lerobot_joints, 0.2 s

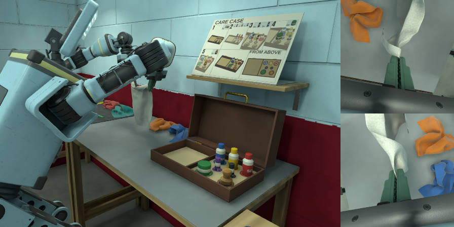R joints 158 31 -114 86 -42 68 -43, 555 -96 281, 4 47 -88, 100 -6 2, 2. L joints 145 22 -84 71 -67 102 -36, 561 102 326, 1 -19 -98, -100 1 -1, 2. Torso joints 350. Base. Camera -225 -1090 477, 66 71 -25, 74 -68 3
{"right_j1.pos": 157.7, "right_j2.pos": 31.5, "right_j3.pos": -113.7, "right_j4.pos": 85.7, "right_j5.pos": -41.5, "right_j6.pos": 68.2, "right_j7.pos": -42.8, "right_grip.pos": 2, "left_j1.pos": 144.6, "left_j2.pos": 22.2, "left_j3.pos": -83.6, "left_j4.pos": 70.7, "left_j5.pos": -67.0, "left_j6.pos": 102.1, "left_j7.pos": -35.6, "left_grip.pos": 2, "t1.pos": 349.8, "forward.pos": 0.0, "left.pos": 0.0, "turn_left.pos": 0.0}

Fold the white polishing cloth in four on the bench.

{"right_j1.pos": 157.1, "right_j2.pos": 27.6, "right_j3.pos": -110.7, "right_j4.pos": 80.0, "right_j5.pos": -45.7, "right_j6.pos": 77.7, "right_j7.pos": -41.6, "right_grip.pos": 0, "left_j1.pos": 144.1, "left_j2.pos": 22.5, "left_j3.pos": -83.9, "left_j4.pos": 70.8, "left_j5.pos": -67.6, "left_j6.pos": 101.7, "left_j7.pos": -36.3, "left_grip.pos": 0, "t1.pos": 349.7, "forward.pos": -0.1, "left.pos": 0.0, "turn_left.pos": 0.0}
